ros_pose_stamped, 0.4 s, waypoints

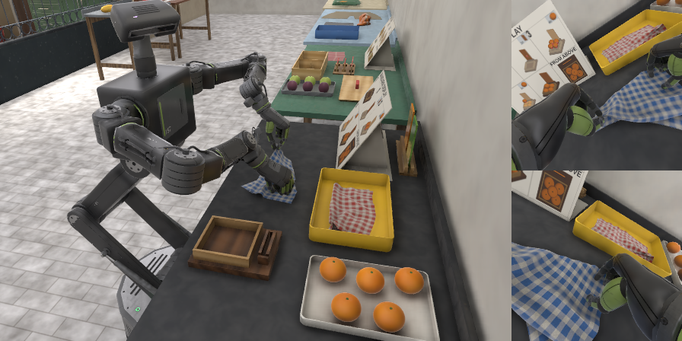R 461 2 15, -2 21 -98, 100 9 0, 20, tips 15 21 124, 15 69 125, 6 43 74, -10 40 66, -21 39 59. L 396 176 83, 2 -17 -98, -99 -11 0, 0, tips 16 -37 123, 17 -50 123, 7 -45 63, -10 -43 56, -22 -42 51. Base. Camera 753 -1001 711, -30 81 -51, 94 34 -2
right_pose: {position: {x: 0.4605, y: 0.0024, z: 0.0146}, orientation: {x: -0.669, y: -0.735, z: -0.071, w: 0.080}}
right_gripper: {position: 0.0196}
right_thumb: {thumb_x: 0.0150, thumb_y: 0.0214, thumb_z: 0.1242}
right_index: {index_x: 0.0151, index_y: 0.0687, index_z: 0.1249}
right_middle: {middle_x: 0.0061, middle_y: 0.0433, middle_z: 0.0744}
right_ring: {ring_x: -0.0097, ring_y: 0.0402, ring_z: 0.0659}
right_little: {little_x: -0.0213, little_y: 0.0390, little_z: 0.0595}
left_pose: {position: {x: 0.3964, y: 0.1757, z: 0.0827}, orientation: {x: 0.741, y: -0.666, z: 0.065, w: 0.057}}
left_gripper: {position: 0.0000}
left_thumb: {thumb_x: 0.0162, thumb_y: -0.0372, thumb_z: 0.1232}
left_index: {index_x: 0.0170, index_y: -0.0504, index_z: 0.1235}
left_middle: {middle_x: 0.0069, middle_y: -0.0447, middle_z: 0.0628}
left_ring: {ring_x: -0.0101, ring_y: -0.0432, ring_z: 0.0558}
left_little: {little_x: -0.0218, little_y: -0.0417, little_z: 0.0507}
base: {forward: 0.0000, left: 0.0000, turn_left: 0.000}

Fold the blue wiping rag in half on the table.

right_pose: {position: {x: 0.4862, y: 0.0030, z: 0.0131}, orientation: {x: -0.670, y: -0.735, z: -0.076, w: 0.074}}
right_gripper: {position: 0.0191}
right_thumb: {thumb_x: 0.0150, thumb_y: 0.0239, thumb_z: 0.1243}
right_index: {index_x: 0.0153, index_y: 0.0716, index_z: 0.1258}
right_middle: {middle_x: 0.0059, middle_y: 0.0435, middle_z: 0.0745}
right_ring: {ring_x: -0.0096, ring_y: 0.0397, ring_z: 0.0663}
right_little: {little_x: -0.0207, little_y: 0.0388, little_z: 0.0596}
left_pose: {position: {x: 0.4119, y: 0.1794, z: 0.0716}, orientation: {x: 0.737, y: -0.670, z: 0.062, w: 0.058}}
left_thumb: {thumb_x: 0.0172, thumb_y: -0.0497, thumb_z: 0.1187}
left_index: {index_x: 0.0190, index_y: -0.0400, index_z: 0.1192}
left_middle: {middle_x: 0.0068, middle_y: -0.0445, middle_z: 0.0630}
left_ring: {ring_x: -0.0102, ring_y: -0.0434, ring_z: 0.0556}
left_little: {little_x: -0.0214, little_y: -0.0417, little_z: 0.0507}
base: {forward: 0.0002, left: -0.0003, turn_left: 0.000}
